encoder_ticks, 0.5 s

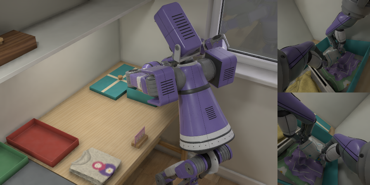R joints 117 49 -119 77 100 -23 -4, 626 -254 67, 3 2 -100, 88 47 4, 0, tips 16 39 124, 22 51 126, 4 47 126, -13 47 122. L joints 94 -2 -92 73 21 -64 96, 582 -176 70, 18 -25 -95, -98 -2 -18, 0, tips 14 -44 123, 22 -53 126, 4 -43 122, -13 -47 122. Torso joints 421. Base. Camera -1085 958 1281, 72 -42 -55, -50 -87 0
3379,2601,694,2925,3185,1790,2005,0,16,39,124,22,51,126,4,47,126,-13,47,122,3121,2030,998,2883,2282,1316,3145,0,14,-44,123,22,-53,126,4,-43,122,-13,-47,122,421,0,0,2048

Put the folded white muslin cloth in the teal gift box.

3410,2633,655,2974,3158,1779,2035,0,19,71,108,19,31,116,6,36,120,-13,47,122,3108,2017,997,2911,2272,1277,3164,0,19,-71,109,18,-29,115,5,-40,120,-13,-48,122,420,0,0,2048
